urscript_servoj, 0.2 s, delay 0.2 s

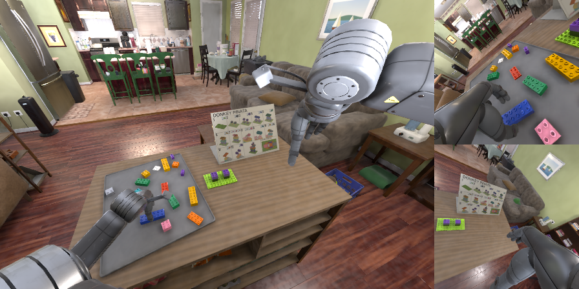R joints 114 18 -83 102 -101 96 -98, 435 7 428, 0 0 -100, 100 0 0, 96, tips 15 -12 123, 21 106 124, 4 106 125, -13 107 122, -28 104 102. L joints -24 33 18 129 10 -84 51, 291 441 60, 1 0 -100, -70 -72 0, 53, tips 15 -12 124, 23 -80 125, 7 -81 125, -10 -41 66, -22 -39 60. Torso joints 373. Base. Camera 69 40 661, 73 35 -59, 43 -90 0
servoj([1.9951, 0.3151, -1.4443, 1.7757, -1.7667, 1.6682, -1.7033]) # right
rq_move(0) # right
set_thumb([0.015, -0.012, 0.123]) # right
set_index([0.021, 0.106, 0.124]) # right
set_middle([0.004, 0.106, 0.125]) # right
set_ring([-0.013, 0.107, 0.122]) # right
set_little([-0.028, 0.104, 0.102]) # right
servoj([-0.4265, 0.5770, 0.3196, 2.2563, 0.1693, -1.4669, 0.8949]) # left
rq_move(114) # left
set_thumb([0.015, -0.012, 0.124]) # left
set_index([0.023, -0.080, 0.125]) # left
set_middle([0.007, -0.081, 0.125]) # left
set_ring([-0.010, -0.041, 0.066]) # left
set_little([-0.022, -0.039, 0.060]) # left
set_torso([0.373])
set_base([0.000, 0.000, 0.0000])

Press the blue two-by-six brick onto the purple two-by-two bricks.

servoj([-0.4444, 0.5663, 0.3194, 2.2410, 0.1567, -1.4365, 0.8931]) # left
set_middle([0.007, -0.080, 0.125]) # left
set_little([-0.021, -0.039, 0.059]) # left
